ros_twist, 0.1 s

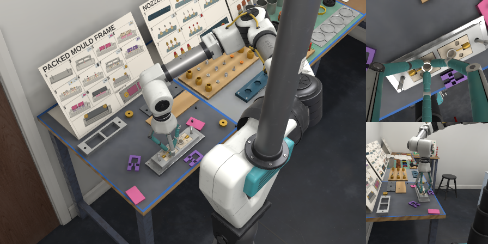R 413 -160 841, -3 -12 -99, -83 -55 9, 16, tips 0 -14 199, 12 7 199, -13 7 199. Base. Camera -283 517 2182, 43 -46 -78, -72 -69 1

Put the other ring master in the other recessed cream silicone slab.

twist: {linear: {x: -0.002, y: -0.003, z: -0.004}, angular: {x: 0.28, y: -0.01, z: 0.00}}
gripper: {position: 0.001}
thumb: {thumb_x: 0.000, thumb_y: 0.000, thumb_z: 0.000}
index: {index_x: 0.000, index_y: 0.000, index_z: 0.000}
middle: {middle_x: 0.000, middle_y: 0.000, middle_z: 0.000}
cmd_vel: {linear: {x: 0.000, y: 0.000}, angular: {z: 0.00}}
